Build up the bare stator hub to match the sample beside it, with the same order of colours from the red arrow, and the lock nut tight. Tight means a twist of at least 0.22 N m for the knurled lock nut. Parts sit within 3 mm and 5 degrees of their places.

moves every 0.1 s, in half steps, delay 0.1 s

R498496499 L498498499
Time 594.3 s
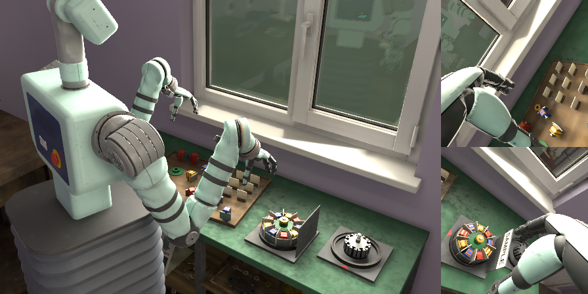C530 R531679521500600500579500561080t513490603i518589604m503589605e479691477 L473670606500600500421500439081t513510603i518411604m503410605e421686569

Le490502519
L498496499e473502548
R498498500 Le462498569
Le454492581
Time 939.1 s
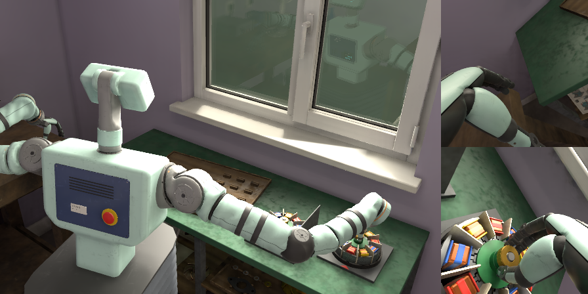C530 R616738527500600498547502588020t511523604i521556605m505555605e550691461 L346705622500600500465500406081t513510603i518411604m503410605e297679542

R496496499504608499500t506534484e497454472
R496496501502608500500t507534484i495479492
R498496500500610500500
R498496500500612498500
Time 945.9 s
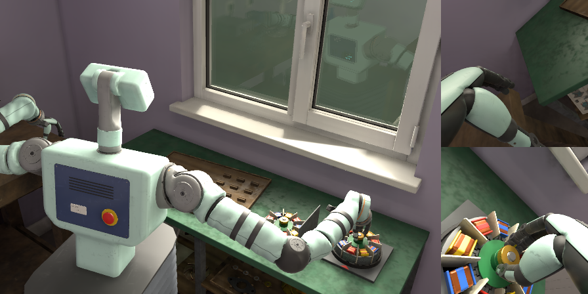C530 R616738527500600500570500572021t513523604i520556606m505557605e547700460 L347705623500600500465500406081t513510603i518411604m503410605e297679543

Rt503532485i497481493
Rt504533484i497480492m499482491
Rt504534483
hold
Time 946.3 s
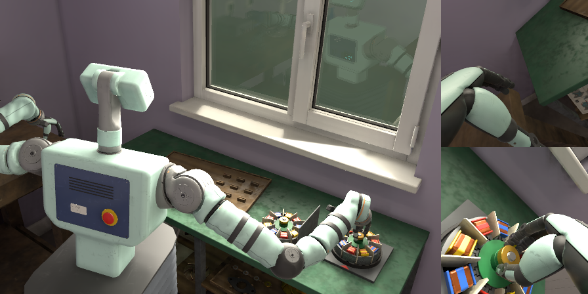C530 R616738527500600500570500571020t513523604i521555605m503556605e546704462 L346705623500600500465500406081t513510603i518411604m503410605e297679543

Rm501483492
R500496498500532500500e498504500
R500496498498578500500
R498496500500602500500
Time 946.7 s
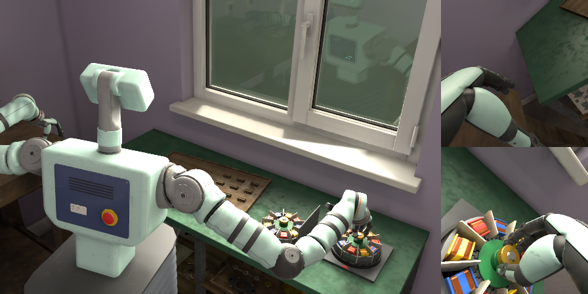C530 R616738527500600499587501550020t512523604i522555605m505556605e546705463 L346705623500600500465500406081t513510603i518411604m503410605e297679543

R498498500500608500500
R500496498500610500500e518520565
R500496498500610498500
R500496498498610499500
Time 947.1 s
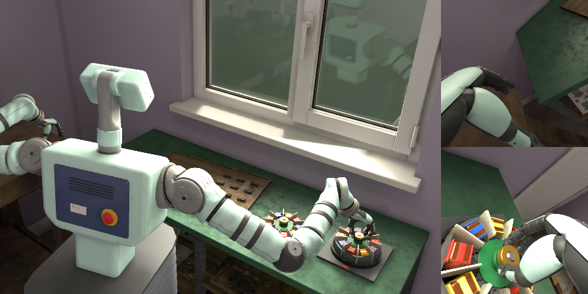C530 R616738527500600501595500470019t512523604i522555605m505556605e549709475 L346705623500600500465500406081t513510603i518411604m503410605e297679543

R500496498498608500500t505532486i495482493m500485493
R500496498498576500500t502515496i497492498m500493498
R500496498498534500500t500501500i500501500m500501500
R499496496498498500500t501500500i501501500m500501500
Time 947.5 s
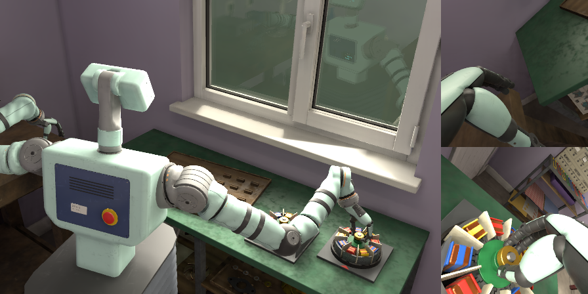C530 R616738527500600500565500424022t511521604i522555605m505556605e549713493 L347705623500600500465500406081t513510603i518411604m503410605e297679542

R497498497500474500500t501500500i501502500m500502500
R498498499500464500500t500499499i500502500m500502500
R500498498500462500500t499497499i500504500m500504500
R500498498500462500500t500493500i499507500m500508500
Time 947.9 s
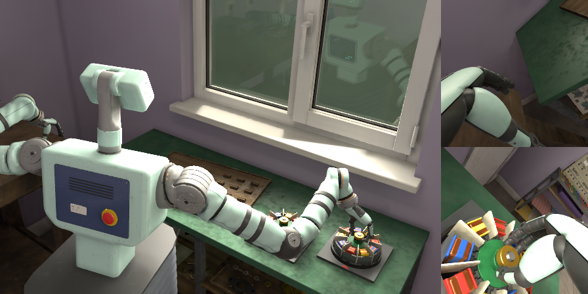C530 R616738527500600500581500441027t512519604i523558605m505559605e550711485 L346705622500600500465500406081t513510603i518411604m503410605e297679542

R500496498500462500500t500493500i498505500
R500496498500442502500t501497500m500502500
R498498499500412502500
R498498499502394501500i499500500
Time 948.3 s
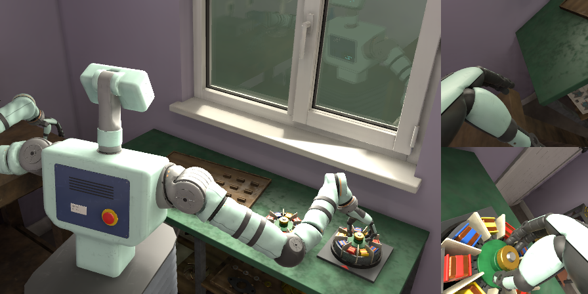C530 R616738527500600499599500483037t512514604i521563605m505564605e549707472 L347705623500600500465500406081t513510603i518411604m503410605e297679543

R500496498502390501500t500501501
R501496498502390500500m501500500
R500496498502392500500
R500496498502392501500t500501500
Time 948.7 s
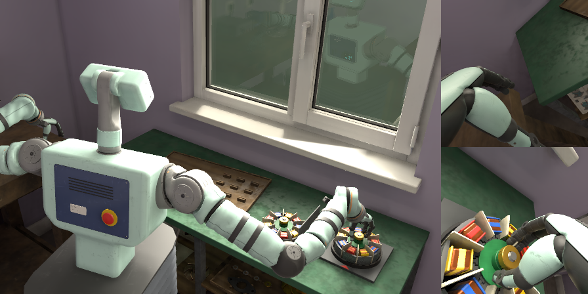C530 R616738527500600498579501561036t513514605i520563605m505564605e546703462 L346705622500600500465500406081t513510603i518411604m503410605e297679543

R501496498502390501500t500502500i500499500m500499500e515500533
R501496498504390501500t500506500i500495500m500495500
R500498500502392501500i500495500
R498496500502424500500t500506500i500494500m500495500
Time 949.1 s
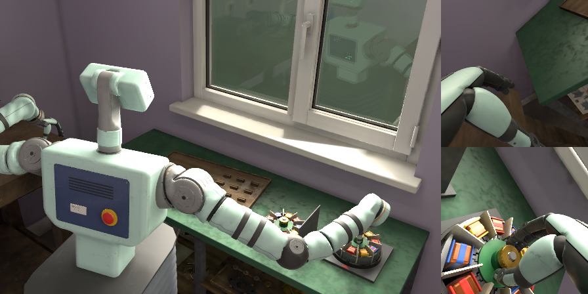C530 R616739527500600500508500600028t513519605i520560605m506560605e552701473 L347705622500600500465500406081t513510603i518411604m503410605e297679543

R498492499502468500500t500506500i500494500m500495500
Rt500501500i500494500m500495500
Rt500504499i500497499m500499499
R498496499t501519494i498491497m499492497
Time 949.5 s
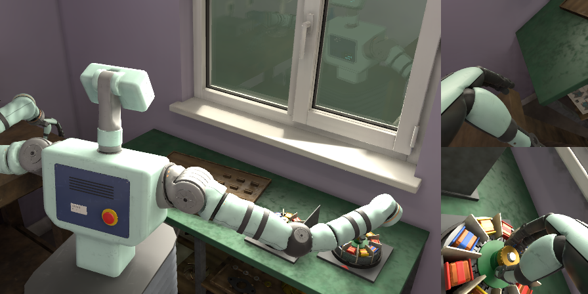C530 R616738527500600501494499600025t513520605i521557606m506557606e554699477 L347705623500600500465500406081t513510603i518411604m503410605e297679542

R500498498498534500500t503532486i497484494m499486493
R500496498498578500500t505538482i497480493m499482492
R498496499500602500500e463518427
R498496499501608498500i497479492
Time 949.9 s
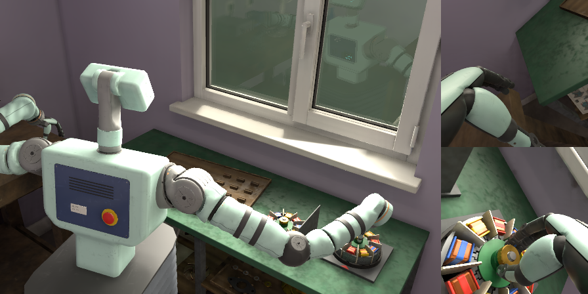C530 R616738527500600499541501591021t512523604i521557605m505556605e549701466 L346705622500600500465500406081t513510603i518411604m503410605e297679542

R498496499501610498500t506536482e484494461
R498496500502610500500
R498496500502610500500
R498496500500610498500e516506539
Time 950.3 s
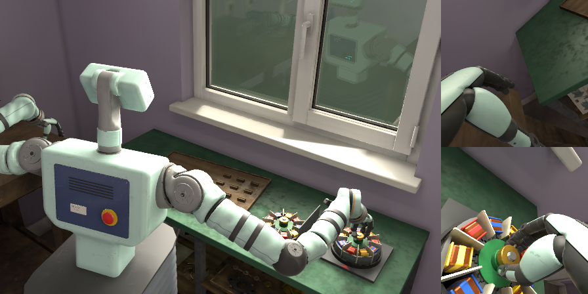C530 R616738527499600500595501531020t511523604i520557605m505556605e548700462 L346705623500600500465500406081t513510603i518411604m503410605e297679543

R500496500500610498500
R500496498500610500500
R500496498498610500500
R500496498496608501500t506532485i497481493m500484493
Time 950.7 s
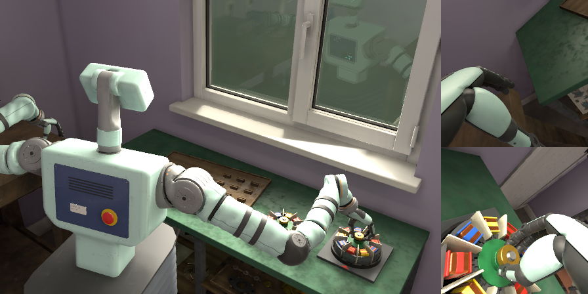C530 R616738527499600501587501451020t511523604i521557605m505556605e552704478 L346705623500600500465500406081t513510603i518411604m503410605e297679543

R500496500498578499500t503516495i499491497m500493497
R500496500498534499500t499500500i500501500m500501500
R500496498498498500500t500499500i500502500m499501500
R500496498498474500500i499502500m500502500
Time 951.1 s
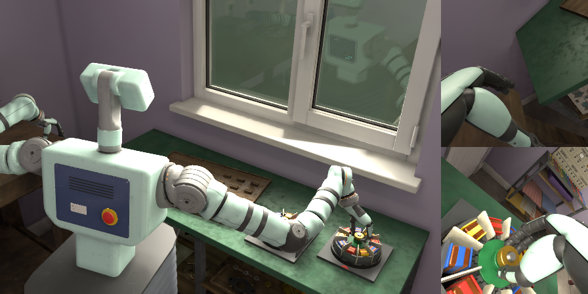C530 R616738527500600500567500426024t510521605i521558605m505557605e553706488 L346705623500600500465500406081t513510603i518411604m503410605e297679542

R500496498500464500500t501499500i500502500m500502500
R499498496500464500500t500497500i500504500m500504500
R500498498500464500500t501492499i500506500m500507500
R500496498500462500500t501494500i499504500
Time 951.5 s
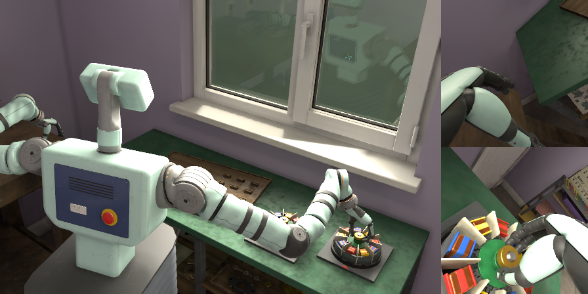C530 R616739527500600499585500447032t511517604i521562605m505562605e552704480 L346705623500600500465500406081t513510603i518411604m503410605e297679542

R500496498500442502500t502497500m500502500
R498498499502412501500t501500500
R498496499502396500500
R499496496502392500500
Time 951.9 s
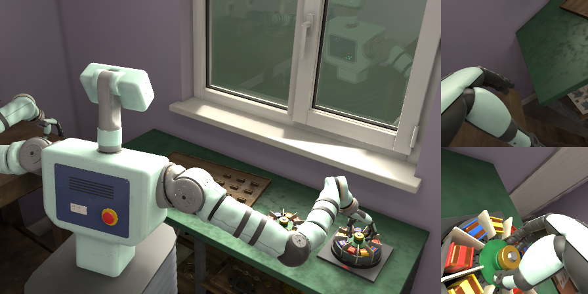C530 R616738527500600499600500504037t512514604i520564605m505564605e549700466 L346705623500600500465500406081t513510603i518411604m503410605e297679542

R499496496502390500500m501500500
R501496498502390500500e491500482
R501498498502392501500
R501498498502392501500t500501500i500499500m500499500
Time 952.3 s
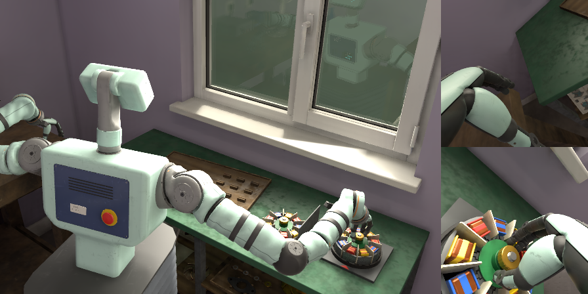C530 R616739527500600499565501576037t512515604i520564605m506564605e547699461 L346705623500600500465500406081t513510603i518411604m503410605e297679543

R500496498502392501500t500505500i500495500m500496500
R500496500502392501500
R498494500502422500500i500495500m500496500
R498494500502466500500t500504500i500495500m500496500
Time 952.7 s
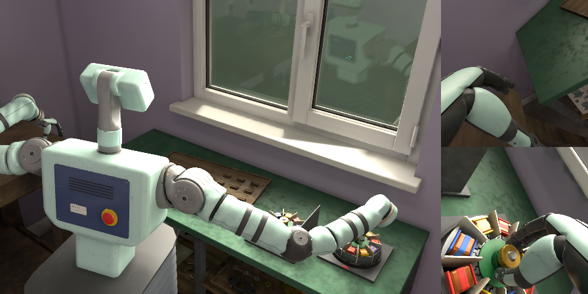C530 R616739527501600500497500600028t513519604i520559605m506560605e553698474 L347705623500600500465500406081t513510603i518411604m503410605e297679543

Ri500495500m500496500
Rt500499500i500497500m500496500
R498496499498502500500t500501500m500499500
R498498499498534500500t502517495i499491497m499493497e486512470
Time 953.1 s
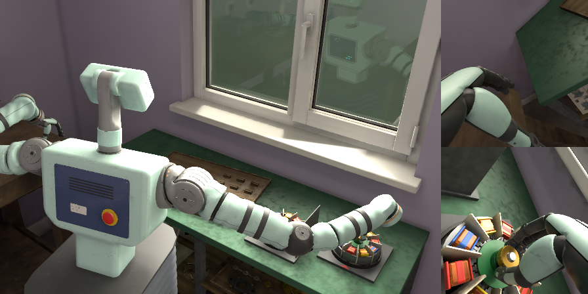C530 R616738527500600500494500600026t512518605i520557606m506557605e554697476 L346705623500600500465500406081t513510603i518411604m503410605e297679542

R497498497498578500500t503531489i498484495m499487495
R497496497500602500500t505538483i497481493m499483493e466506422
R497496497501608498500t506536484m499484493
R498496499501610498500t507535483i497479492m499482492e486484460
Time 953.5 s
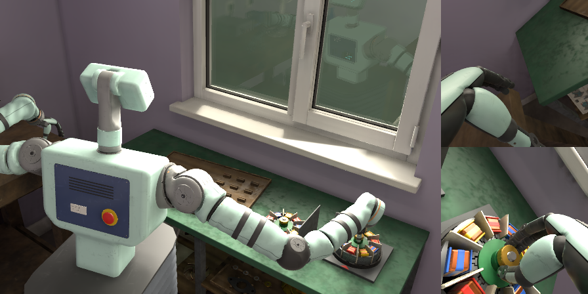C530 R616739527500600499559501581021t511523604i519557606m505556605e548698461 L346705622500600500465500406081t513510603i518411604m503410605e297679542

R498496500502610500500
R498496500502608500500
R498496500500610498500
R498496500500610498500
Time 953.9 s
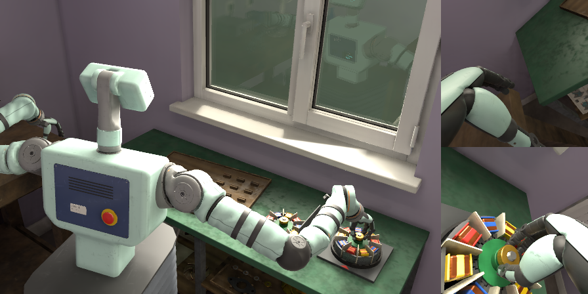C530 R616739527499600500599501511020t512523604i519557606m503555605e550695463 L346705622500600500465500406081t513510603i518411604m503410605e297679543

R500496500500610498500
R500496498500610500500
R500496498498610500500t504532487i498480493m501485493
R500496500498578499500t501515496i499491498m501493498
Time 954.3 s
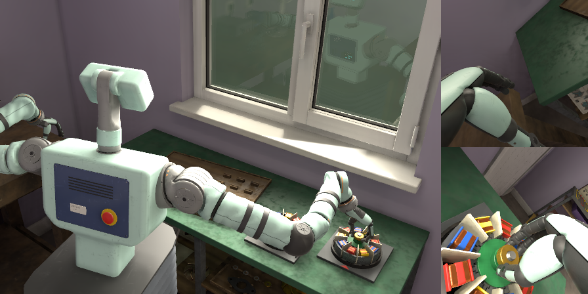C530 R616739527499600501575501434020t513522604i520556606m503554604e555698481 L346705623500600500465500406081t513510603i518411604m503410605e297679543

R500496500498532499500t499500500i500501500m500501500
R500496498498498500500t500499500m500501500
R500496498500476500500i500502500m499502500
R500498498500466500500t501499500i500502500m500502500
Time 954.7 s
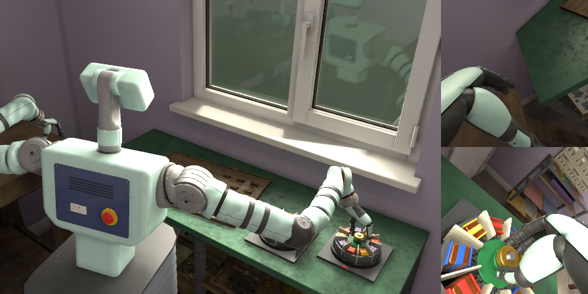C530 R616738527500600500572500430025t512520605i520558606m503557605e555699483 L346705623500600500465500406081t513510603i518411604m503410605e297679542

R500498498500462500500t500497500i499504500m500504500
R500496498500462500500t501493500i500506500m501507500
R498496499500462500500t500495500i500504500m502505500
R498498499500442502500
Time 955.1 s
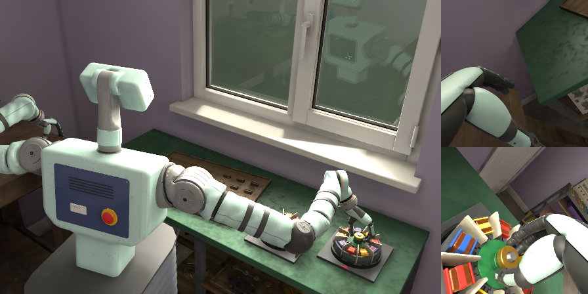C530 R616738527500600499589499454036t512515605i519564606m504563605e554697475 L346705623500600500465500406081t513510603i518411604m503410605e297679542

R500498498500414502500t500500499
R500496498502396500500t500501500e474496430
R499496496502390500500
R499496496502390500500
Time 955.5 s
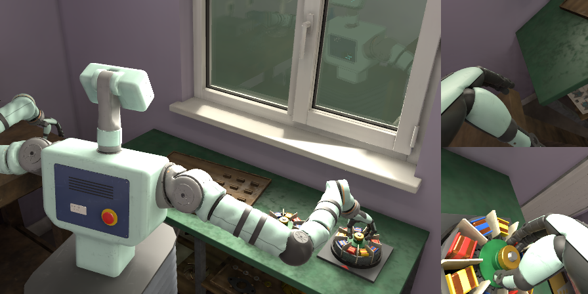C530 R616739527500600499597500525036t512515604i519564606m505563605e549695461 L346705622500600500465500406081t513510603i518411604m503410605e297679542

R500496498502392501500
R501498498502392501500e498516509
R501498498502392500500t500501500i501497499m500499500
R500498500502392500500t500505500i501493499m500495500
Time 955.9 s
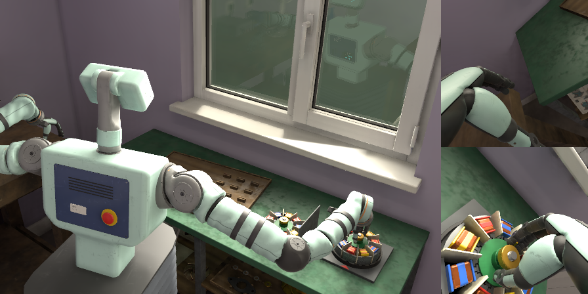C530 R616739527500600499548501588035t513515605i520563606m505563605e549697462 L346705623500600500465500406081t513510603i518411604m503410605e297679543

R500496500502392501500
R498494500502422500500t500505500m500495500
R498494500500466500500t500505500i500496500m500495500
R498494499t500499500i500496500m500495500
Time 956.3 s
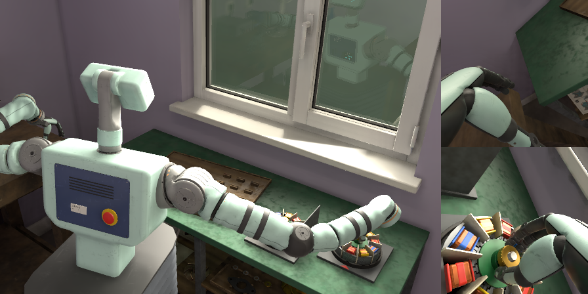C530 R616739527500600501494499600025t513519605i521557605m505557605e554696475 L347705623500600500465500406081t513510603i518411604m503410605e297679543

R497494497500500500500t500503499i499500500m500499499
Rt501518495i498494498m500493497
Rt503532488i498487496m500487494
R498496499498524500500t504537483i498482494m500482492
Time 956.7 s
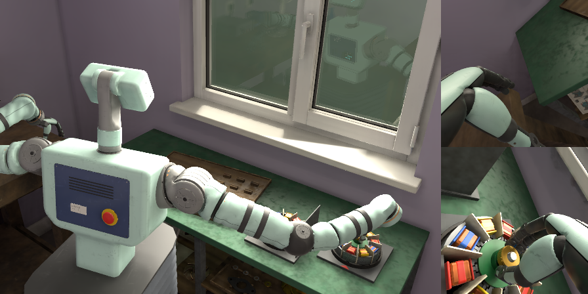C530 R616739527500600501494499600022t513522604i520557605m505557605e554696475 L347705623500600500465500406081t513510603i518411604m503410605e297679542

R498496500498556500500i498482493
R500496498500574500500i497481493m499480491e474506438
R500496498502580500500i497482494
R500496498502580500500i496483494
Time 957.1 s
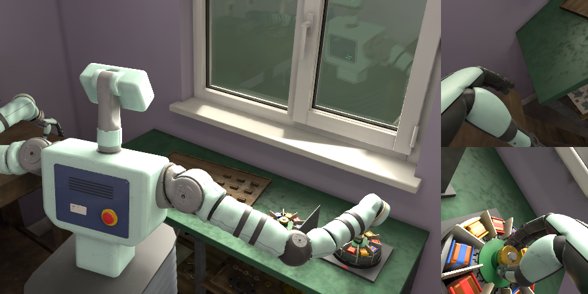C530 R616739527500600499543501590021t511522604i521555605m509557605e549696463 L346705623500600500465500406081t513510603i518411604m503410605e297679543

R500496498501578498500t505533486i496485495m496481492e492476467
R500496498501554498500t503516495i498494498m497491497
R500498498500522500500t501500500i501500500m499500500
R501498498500496502500t501499500i501501500m501501500
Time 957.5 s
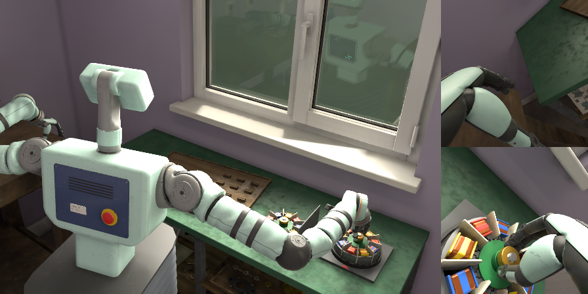C530 R616739527501600500575500567023t511521604i521556605m507558606e548693458 L346705623500600500465500406081t513510603i518411604m503410605e297679543

R500498498500476500500t501499500i500502500m501502500
R499498496500466500500t500499500i500502500
R500498498500462500500t500497499i500504499m501504499
R500496500500462500500t500493500i499507500m499507500
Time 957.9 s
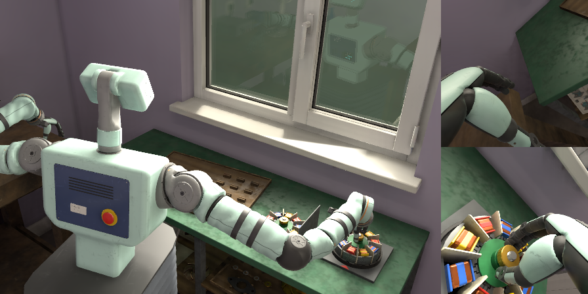C530 R616739527500600500558500582028t512519604i522559605m509560605e549694460 L346705623500600500465500406081t513510603i518411604m503410605e297679543

R498496499500462500500t501495500m498505500
R498496499500442500500t501497500i499503500m497501500
R500496498500414500500t501502500i499499500m498498500
R500498498500398500500t500506500i499495500m499495500
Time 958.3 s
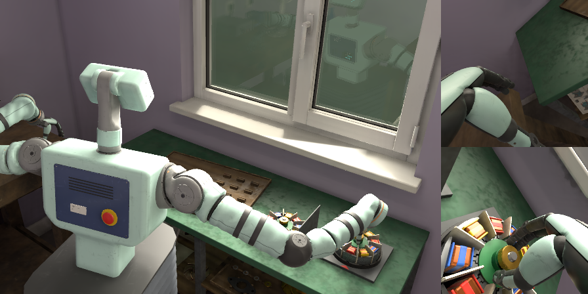C530 R616739527500600500515500599037t513514604i520564605m506564605e552696469 L346705622500600500465500406081t513510603i518411604m503410605e297679543

R502498500500398500500m499495500
R500494500500422500500t500505500i500496500m500495500
R498492499498464500500t500504500i500496500m500495500
Rt500499500i500496500m500495500
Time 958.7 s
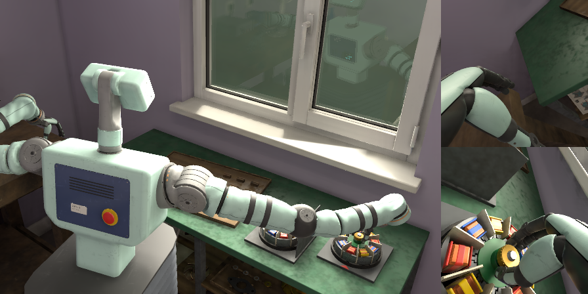C530 R616739527500600501461499592026t513520605i520559605m506558605e558691489 L347705623500600500465500406081t513510603i518411604m503410605e297679543

R497494497498500499500i500498500m500499500
Rt501514496i499495498m500493497
Rt503528490i499488496m499487494
R500498498500522500500t504537483i498482494m499481491
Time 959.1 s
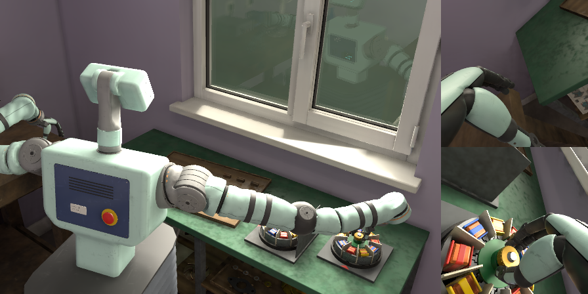C530 R616739527500600500461500592022t513522604i520557605m505557605e558691489 L346705623500600500465500406081t513510603i518411604m503410605e297679542

R500496498500562500500t504535484i498483494
R497496497500590500500i497482494e463528384
R497496497500602500500
R498496499502590500500
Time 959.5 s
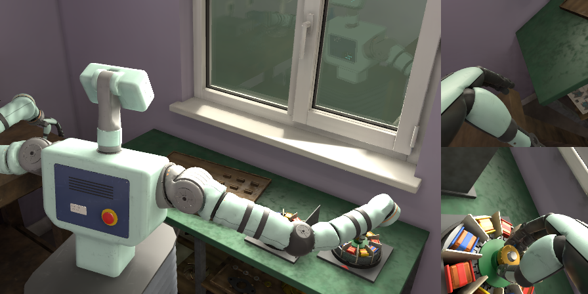C530 R616739527500600499520501598020t512523604i521556605m506556605e552695468 L346705622500600500465500406081t513510603i518411604m503410605e297679542

R496496501504550499500
hold
hold
Rt507535483
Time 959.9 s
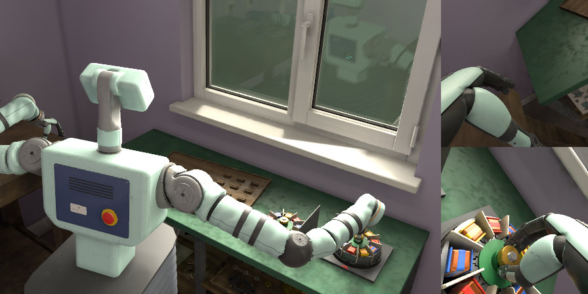C530 R616739527500600500540500591020t511523604i521555605m506556605e550694462 L347705623500600500465500406081t513510603i518411604m503410605e297679543

R500496498500514500500
R500496498498552500500
R500496498500566500500
R498496499501538498500
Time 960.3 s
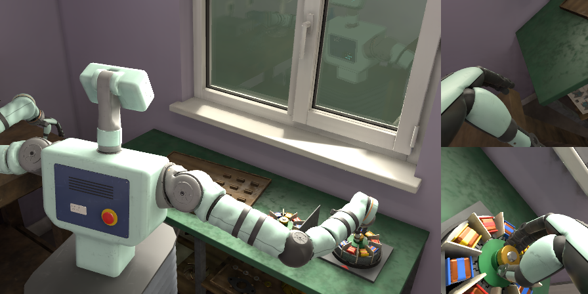C530 R616739527500600500566500575020t511523604i521555605m506556605e549690459 L346705623500600500465500406081t513510603i518411604m503410605e297679543

hold
R500496500500502500500t508535483
hold
hold
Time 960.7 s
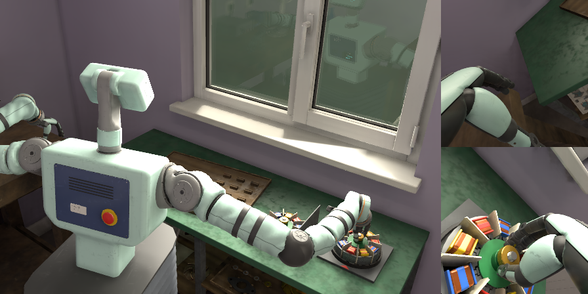C530 R616739527500600500570500572020t512523604i521555605m506556605e549690458 L346705622500600500465500406081t513510603i518411604m503410605e297679543

hold
hold
R498496499500538500500e501492498
R498496499500572500500
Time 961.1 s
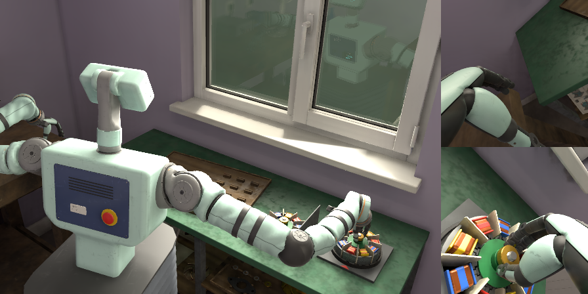C530 R616739527500600500577500564020t513523604i521556605m506556605e549689458 L347705623500600500465500406081t513510603i518411604m503410605e297679543

R500496498502552500500
R500496500501520498500
hold
R500496500500500500500
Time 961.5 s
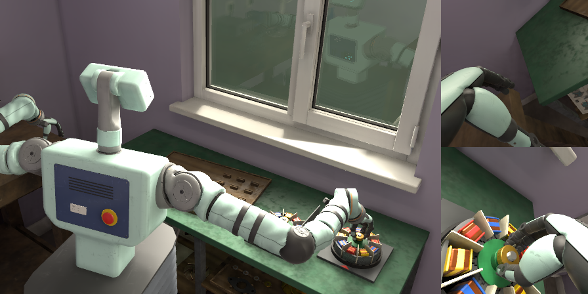C530 R616739527501600500590499543020t513523604i521555605m506556605e550687458 L346705623500600500465500406081t513510603i518411604m503410605e297679543

hold
hold
R498496499500538500500
R498496499500572500500
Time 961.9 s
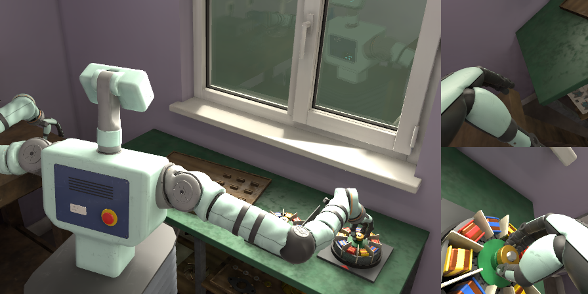C530 R616739527500600500594500534020t513523604i521556605m506556605e550687459 L346705622500600500465500406081t513510603i518411604m503410605e297679543

R500496500500552500500t507535483i496482493
R500494500500518500500
R500496498500504500500
hold
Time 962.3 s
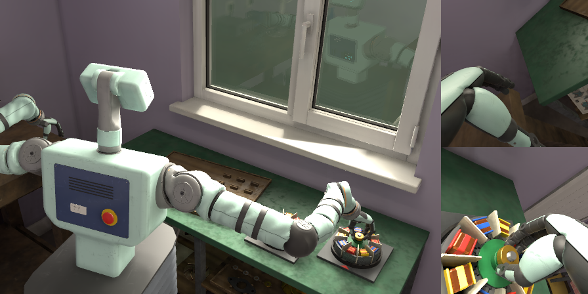C530 R616739527500600500599500511020t514522604i521556605m505555605e552686462 L346705623500600500465500406081t513510603i518411604m503410605e297679543

hold
R498496500500540500500
R498496500500572500500
R500496500500552498500
